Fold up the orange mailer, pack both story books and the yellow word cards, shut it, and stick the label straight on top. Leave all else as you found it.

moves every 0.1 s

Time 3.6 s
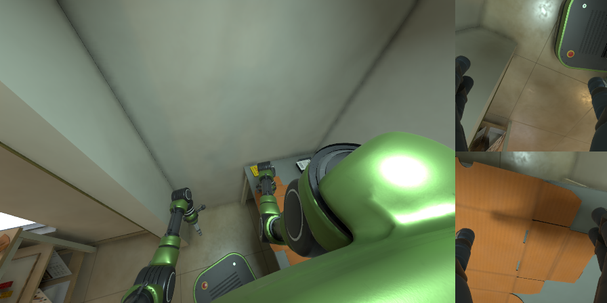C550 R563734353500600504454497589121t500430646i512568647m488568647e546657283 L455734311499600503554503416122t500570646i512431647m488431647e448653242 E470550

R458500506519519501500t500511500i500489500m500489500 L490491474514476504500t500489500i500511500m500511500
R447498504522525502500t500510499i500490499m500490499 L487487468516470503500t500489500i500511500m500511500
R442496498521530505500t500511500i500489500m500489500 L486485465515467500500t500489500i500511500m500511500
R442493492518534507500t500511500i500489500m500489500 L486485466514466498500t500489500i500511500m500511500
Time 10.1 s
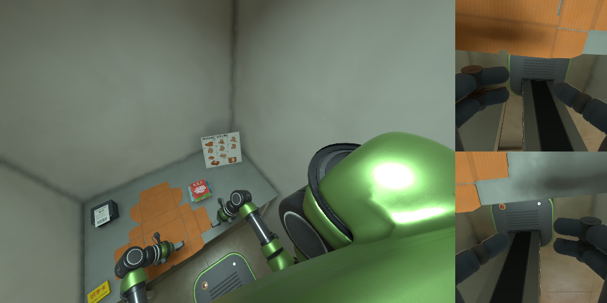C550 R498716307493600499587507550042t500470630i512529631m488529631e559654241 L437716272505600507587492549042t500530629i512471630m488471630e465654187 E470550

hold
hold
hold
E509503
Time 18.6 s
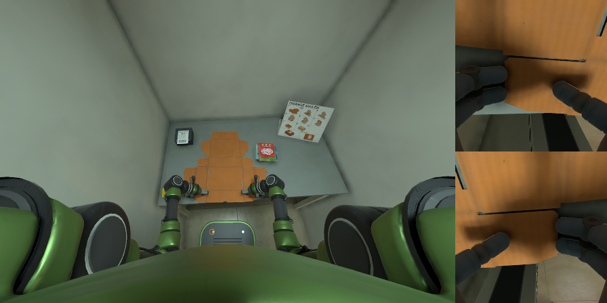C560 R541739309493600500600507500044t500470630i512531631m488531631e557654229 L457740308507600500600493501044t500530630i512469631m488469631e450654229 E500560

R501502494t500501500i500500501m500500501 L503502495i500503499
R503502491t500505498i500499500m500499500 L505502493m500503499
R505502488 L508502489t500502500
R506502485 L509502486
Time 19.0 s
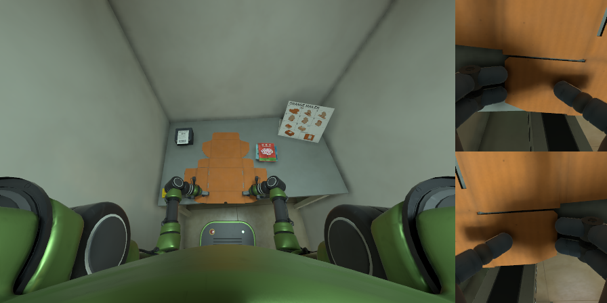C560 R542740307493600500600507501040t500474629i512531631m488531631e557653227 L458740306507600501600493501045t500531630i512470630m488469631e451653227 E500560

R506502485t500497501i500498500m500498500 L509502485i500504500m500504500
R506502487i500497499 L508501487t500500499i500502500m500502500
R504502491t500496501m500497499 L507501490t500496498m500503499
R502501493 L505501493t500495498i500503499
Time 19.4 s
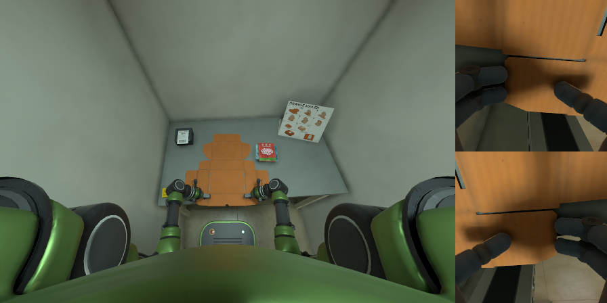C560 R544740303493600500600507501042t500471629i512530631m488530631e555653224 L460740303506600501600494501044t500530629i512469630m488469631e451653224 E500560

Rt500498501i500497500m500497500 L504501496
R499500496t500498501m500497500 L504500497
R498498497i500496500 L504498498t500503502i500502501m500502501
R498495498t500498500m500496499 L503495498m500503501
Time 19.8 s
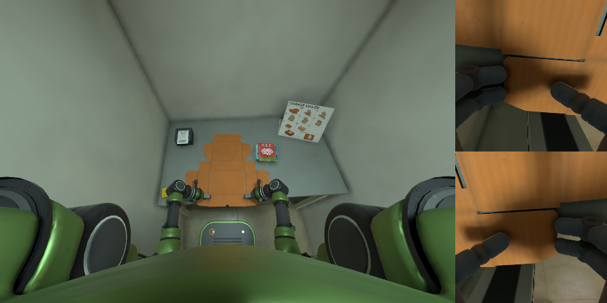C560 R544739302493600500600507500044t500470630i512531631m488531631e555653223 L461739302507600500600493501043t500528629i512468631m488468631e451652223 E500560

R498492498500500502500t500499500 L503492498500501497500i500503500m500504500
R498489499500500504500 L502489498500501495500t500501500i500505499m500505499
R497485499500500508500t500501500i500495499m500495499 L502485499500500492500m500506499
R496481499500500512500i500495498 L504481499500500488500i500506498m500507498
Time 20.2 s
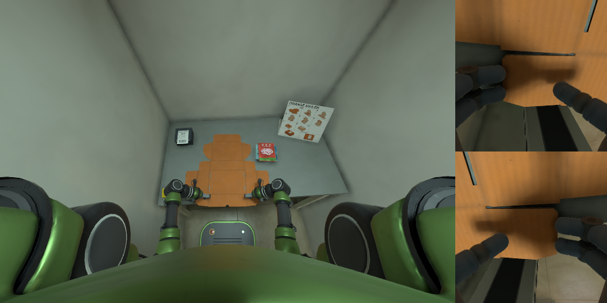C560 R544735302487599500599513500045t500469630i512531631m488531631e554652223 L461735302513599501599487501046t500530629i512467632m488467632e451652222 E500560

R494477499499500516500i500494498 L507477499500500484500i500507498m500507498
R491474499499500518500 L510474499500500482500i500508498m500508498
R486473499500500520500m500493498 L514473499500500480500m500509497
R481473499500500520500i500493498 L519474499500500480500i500509498
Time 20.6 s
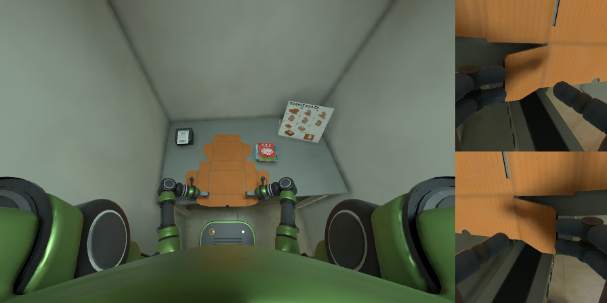C560 R541726303467594500594533500043t500470630i512530630m488530630e552653224 L464726302533594501594467501044t500530629i512470630m488469630e454652223 E500560

R476477499500499519500 L524477499500501481500m500509498
R472482499499499516500 L529482499500501483500
R467494499500500511500m500498501 L533494499m500503501
R464505499500500506500i500500502m500501502 L537505499499500494500i500499502m500500502
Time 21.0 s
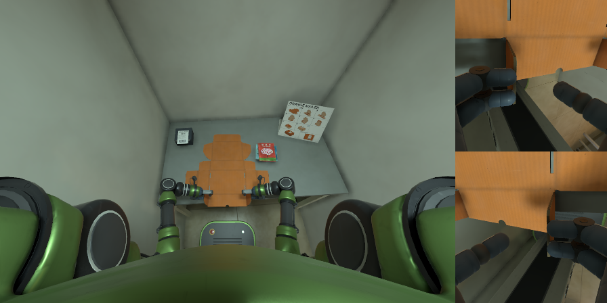C560 R530720303452588500588548500034t500470630i512521627m488521627e552653224 L475720302548587501587452500034t500530629i512479627m488479627e454652223 E500560

R462515499500500502500i500503503m500504503 L538515499499500498500i500496503m500497503
R463522499500500500500i500507505m500508505 L537521499500500500500i500493504m500493504
R467521500500500499500i500505502 L532521501500500501500i500495501m500495502
R472522499500500498500i500505502m500503501 L528523500500500502500i500496501m500495502
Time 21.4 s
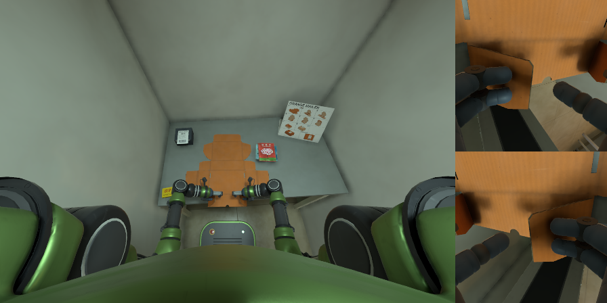C560 R518727302453588499588547500040t500470630i512527631m488527631e557653223 L487727302548588500588452500040t500530629i512473630m488474630e449652222 E500560

R478523499500500498500i500504501m500502500 L522524499500500502500i500497500m500496501
R485521499501500497500i500503501 L515521499501500503500m500496501
R495507499501500496500 L505506499501499504500
R502490500501500493500i500502500 L498490500501499507500
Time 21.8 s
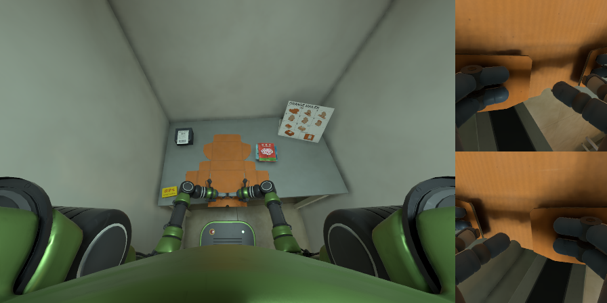C560 R514732302456590500590544501042t500470630i512530631m488529631e559653225 L491732302544590500590456500042t500530629i512471631m488470631e446653224 E500560

R505476503500500489500 L495475503500499511500m500498500
R507469508500500486500 L493468508500500514500
R512471517500500486500t500499500 L488471517500500514500
R518476526500500487500i500499500 L482476526500500512500m500501499
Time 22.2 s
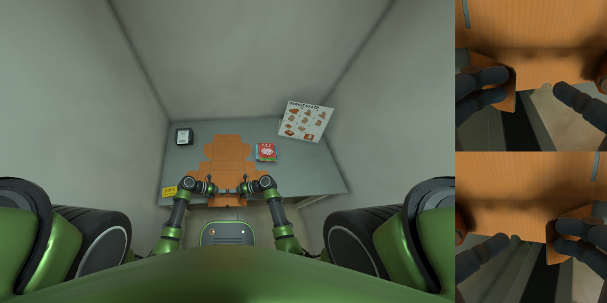C560 R517723306470595500595530501043t500470630i512531631m488529631e560653224 L488723306531595500595469500043t500530629i512471631m488469631e445652223 E500560

R526480539500500488500i500498500 L473480538500500512500m500502499
R533482548500501488500 L467482548500500513500
R536491554500500489500 L463491554500500512500
R538502556500500490500 L462502556500500510500
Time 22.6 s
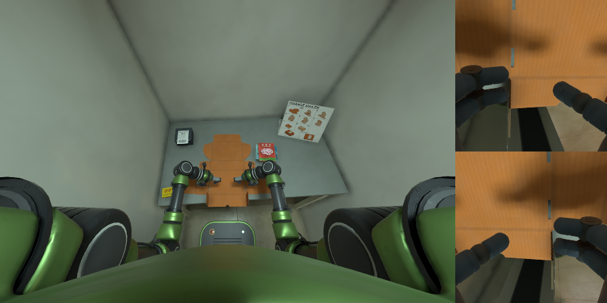C560 R529718323483598500598517501043t500470630i512530631m488529631e558655235 L476718323517599501599483500043t500530629i512471631m488470630e447654234 E500560

R537512557500500492500 L462512556499500508500
R537517557500500493500 L463517557500500507500
R534521557500500494500 L465521556500500506500
R530524555501500494500 L469524554501500505500
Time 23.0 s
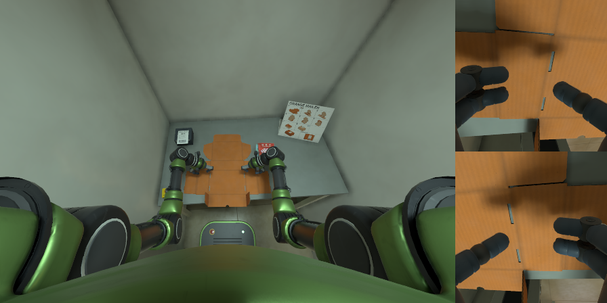C560 R542725343490600499600510500043t500470630i512530631m488529631e559654256 L463725343509600500600491501043t500530629i512471631m488471630e447654255 E500560

R522526547 L477526547
R515524536 L485524537
R508516521 L492516521
hold
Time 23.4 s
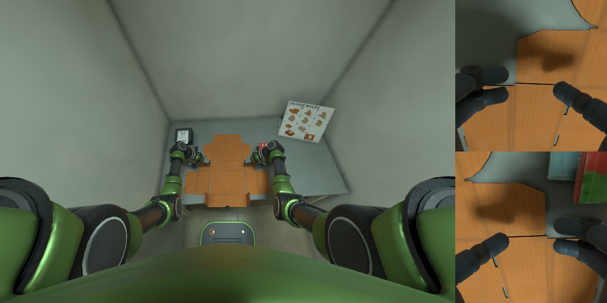C560 R547733355493600500600507501043t500470630i512530631m488529631e561650273 L458733354508600500600492500043t500530629i512471631m488471630e444650272 E500560

L499501501
R500498499
hold
hold
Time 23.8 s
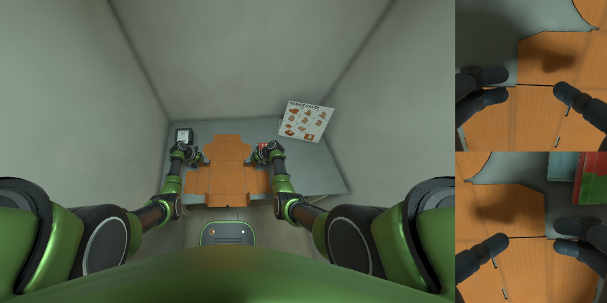C560 R547733356493600500600507500043t500470630i512530631m488529631e561650274 L457733355507600500600493500043t500530629i512471631m488471630e444650274 E500560

R500500500
hold
L501499499
hold
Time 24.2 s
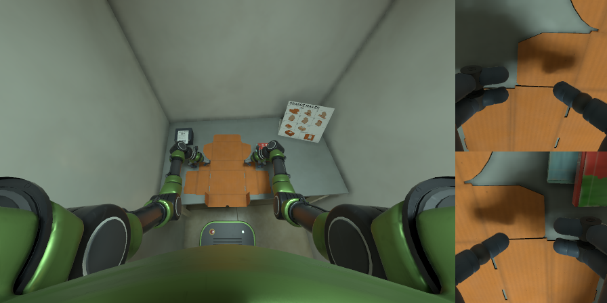C560 R547733355493600500600507500043t500470630i512530631m488529631e561650274 L458733355507600500600493500043t500530629i512471631m488471630e444650273 E500560

hold
hold
hold
R500508500 L500508500
R499515500 L500515500
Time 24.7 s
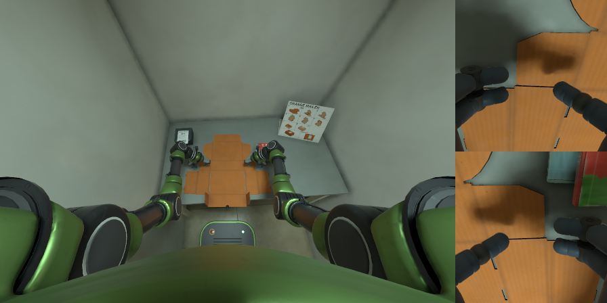C560 R547734356493600500600507500043t500470630i512530631m488529631e561650274 L458734355507600500600493501043t500530629i512471631m488471630e444650274 E500560

R499518499 L500518500
R499516499 L500515500
R495510499 L504510499
R491504499 L509504499
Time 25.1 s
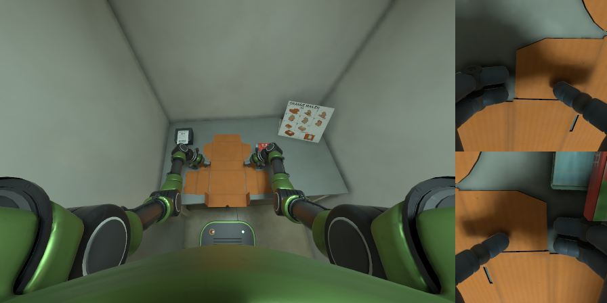C560 R547740356493600500600507500042t500470630i512529631m488529631e561648277 L458740355507600500600493501043t500530629i512471630m488471630e444649277 E500560

R490501498i500500499 L510501499
R492501498 L508501499
L505500499
R497500499 Lt500501501m500502501
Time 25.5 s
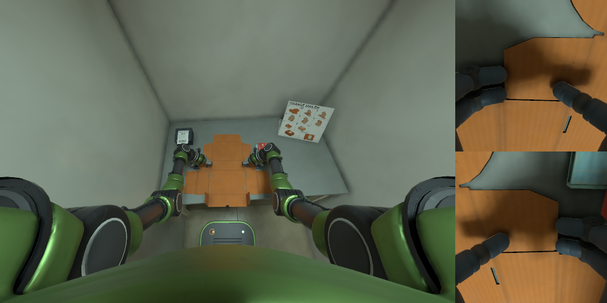C560 R544740356493600500600507500044t500470629i512532631m488532631e560648278 L460740356507600500600493500045t500530629i512468630m488468630e445649277 E500560

R498498499i500497500m500497500 L502498499i500503500
R498495499i500496500 L502495499i500504500m500504500
R498492499500500502500m500495499 L502492499500500498500i500505500m500505500
R498488499500500505500i500495499 L502488499500500496500t500499500
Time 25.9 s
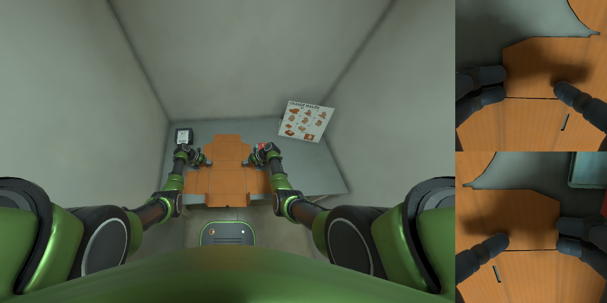C560 R544738356493600500600507500045t500470630i512532631m488532631e560649277 L461738355507600500600493501046t500531630i512468631m488468632e445649276 E500560

R497484498500500509500 L502484499500500492500i500506499m500506499
R496480498500500512500i500494498m500494498 L504480498500500488500
R494476498500500515500i500493498m500493498 L506476498500501484500i500507498m500507498
R490474499500500518500 L509474499500501481500m500508498
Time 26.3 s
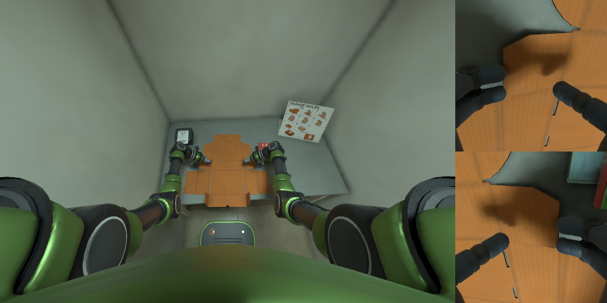C560 R543732356481598500598519500045t500470630i512532631m488532631e562649276 L462732356520598500598480500045t500530630i512468632m488468632e443649275 E500560

R486473499500500520500i500492498m500492498 L514473499500500480500i500508498
R481474498499500521500 L519473499500500480500i500508498m500508498
R476477498499500519500 L524477499500500481500m500508498
R472483498499499516500 L528483499500500483500
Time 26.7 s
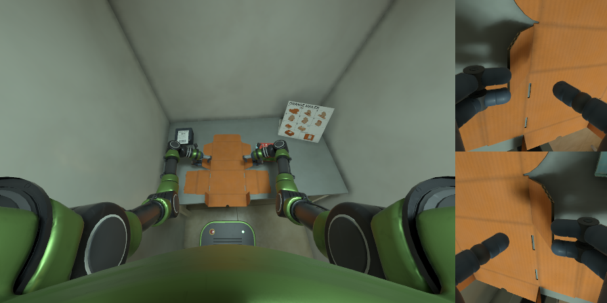C560 R537722356459591500591541500039t500470630i512526629m488526629e563649276 L467722356541591501591459500039t500530630i512475629m488474629e442649276 E500560

R467494498500499511500m500498501 L533494499500500489500m500502500
R463505498i500501502m500501502 L537505499i500499501m500499501
R462515498500500502500i500504503m500504503 L538515499i500496503m500496503
R463522498500500499500i500507505m500507505 L537522499499500501500i500492505m500493505
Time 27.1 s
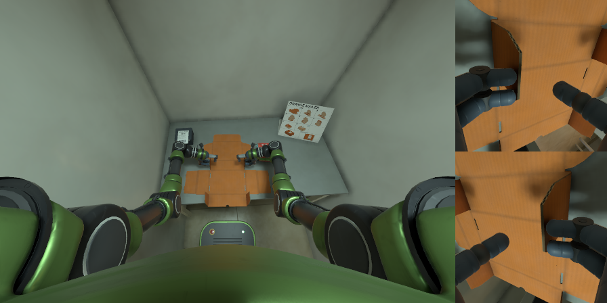C560 R525722356451587500587549500037t500470630i512524629m488524629e561649277 L480722356549587500587451500036t500530630i512477629m488477629e444649277 E500560

R467521500i500505503m500505502 L533521500500500502500i500494503m500495502
R472522499500500498500i500505502 L528522499i500495502m500496501
R479523498500500498500m500503500 L521523498501500502500i500496501
R485522497500500497500 L515522498500500502500
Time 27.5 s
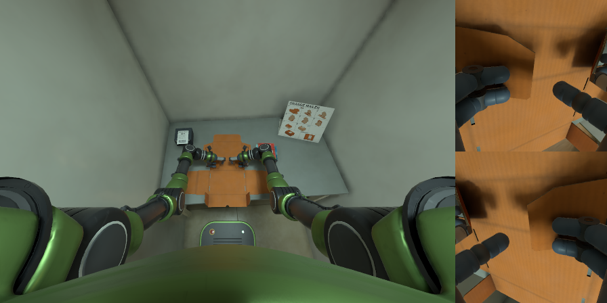C560 R515730356453588499588547500042t500470630i512529632m488528631e557647280 L490730356547588500588453500042t500530630i512471631m488472631e448648279 E500560

R491515498i500503500 L508515498500500502500
Li500498500
hold
Ri500501500 L503500499t500501499
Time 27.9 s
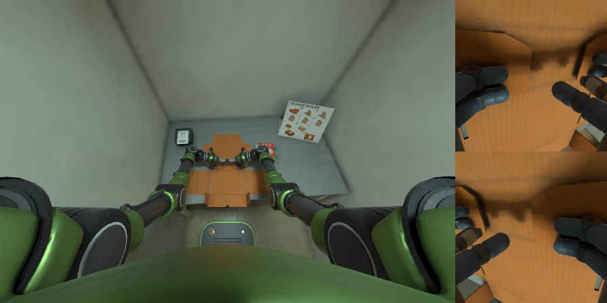C560 R513734355454589499589546500042t500470630i512530631m488529631e557646283 L491734355547588500588453500041t500529630i512470631m488471631e448647282 E500560

Lt500502499i500499500
R499499499500500498500t500495501i500505501m500504501 L502499500500500502500
R501492502500500495500t500488511i500511511m500508510 L499491502500500505500
R504483504500500492500t500487512i500512512 L496482504500500508500t500502500
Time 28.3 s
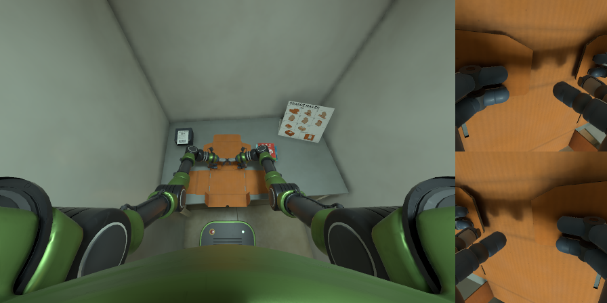C560 R514733356455589499589545500055t500463635i512535636m488535636e557646282 L491733356545589500589455500043t500530629i512470631m488471631e448647281 E500560

R505473500501500488500t500489512i500510512m500506509 L495472500500500512500i500500501
R508467491501500485500t500491507i500511507m500505504 L492466492500500515500
R519463475501500483500i500507504 L482463474500500517500i500501500
R528464461500500482500m500502501 L470464461500500517500t500501501
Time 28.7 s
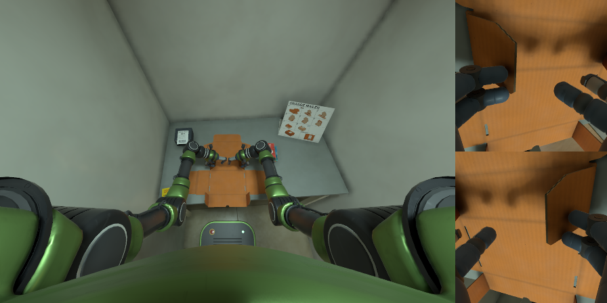C560 R518722351472596500596528501075t500452645i512548646m488541642e556651270 L486722351529596500596471500044t500531629i512470631m488471631e449651270 E500560

R521476457500501485500t500503499i500496499 L463477461500500514500t500500501i500501499
R507491459501501487500t500506497i500493497 L459491470500500509500t500499501
R493505459501500487500 L452504475499500507500t500499500
R486512456502500486500 L445510476499500506500
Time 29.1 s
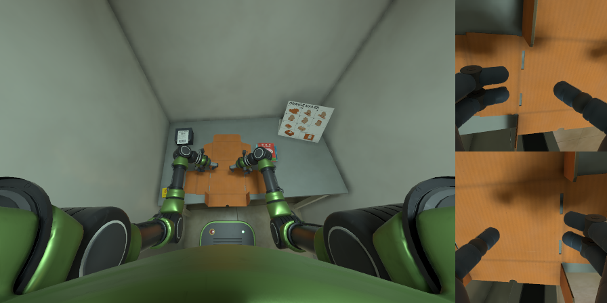C560 R521719338488599502599512500067t500457642i512542643m488541643e557654254 L471719342517598501598483500043t500531630i512471630m488471631e447654257 E500560

R483518456502500487500t500501499 L440512474499500507500
R482523460502500490500 L439512472500500507500
R483526471501500494500 L441516473500500507500
R486527481 L445521477500500506500
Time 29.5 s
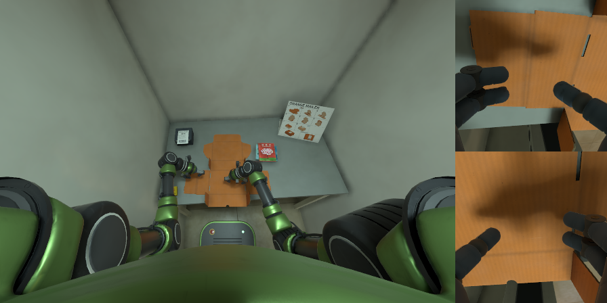C560 R515727325500600503600500500066t500458642i512541643m488541643e558655243 L449724333510599501599490500043t500531630i512471630m488471631e446655250 E500560

R492526491 L456527485499500505500
R497524496 L468528492
R500519499 L482520497
R501513499
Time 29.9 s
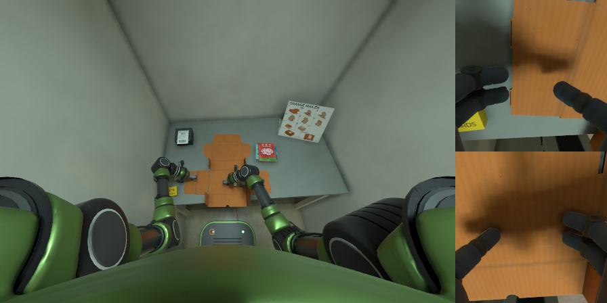C560 R514736323501600503600499500066t500458642i512541643m488541643e558655243 L439733329507600500600493500043t500531630i512471630m488471631e445655251 E500560

hold
R501502498
hold
hold
hold
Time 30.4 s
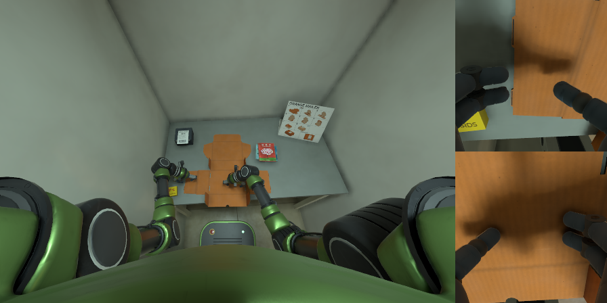C560 R514736324500600504600500500066t500458642i512541643m488541642e558655244 L438733330507600500600493500043t500531630i512471630m488471631e445655251 E500560

R501503498 L500509499
R501504498 L499518499
R501506498 L500520499
R501507498m500500501 L501515499
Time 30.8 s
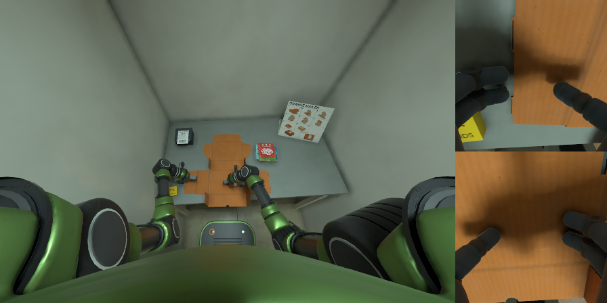C560 R514736324500600504600500500066t500458641i512541643m488541642e558655244 L438738330507600500600493500043t500531630i512471630m488471631e444654253 E500560

L502509499
R501507498i500499500 L503504500
R501509498 L505501500
R501510498 L506501500
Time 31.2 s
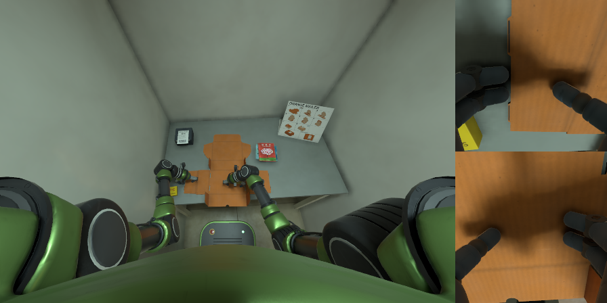C560 R513736324500600504600500500066t500458641i512542643m488542642e558655245 L439740330507600500600493500042t500530629i512471630m488471631e444654254 E500560

Rm500499502 L506501500
Rt500499501 L506501500
Ri500498500
Rt500498501 L504501499
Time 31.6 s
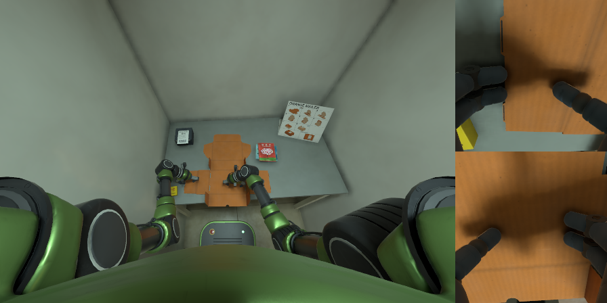C560 R513736325500600503600500500066t500459641i512542643m488542642e558655245 L441740330507600500600493500044t500530629i512469631m488469631e445655254 E500560

Rm500498502 Li500503500
Ri500498500 L503500499t500501501m500503500
L503498499
Rt500497501m500497502 L503496499i500504500m500504500
L503494499500500498500i500505500
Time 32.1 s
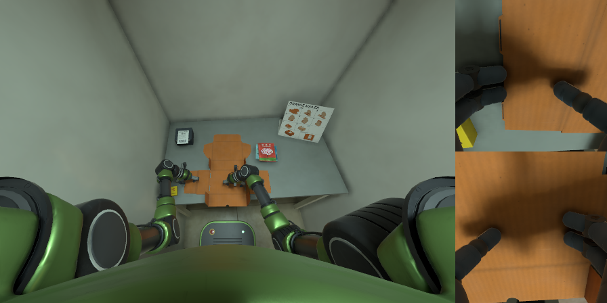C560 R513736324500600503600500500065t500459641i512541642m488542642e558655245 L441739330507600500600493500045t500531630i512468631m488468631e445655253 E500560

L503492500500500497500t500499499i500505499m500505499
Rm500497503 L503491500500500495500i500506498m500506498
Rt500497502 L503489500500500493500
L504487500500500491500i500507498m500507498
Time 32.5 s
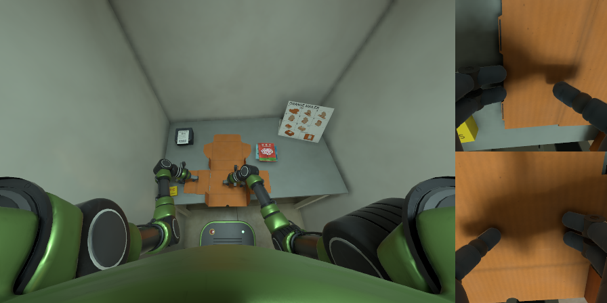C560 R514736325501600503600499500065t500459641i512540643m488542642e558655245 L441736330511599500599489500044t500530629i512468632m488468632e445655253 E500560

Rt500496502i500501500 L505484500500500489500i500507498m500507498
R502511498t500496501m500496502 L508481500500500487500m500507497
L510478500500500484500i500508497m500508497
L514477500500501483500
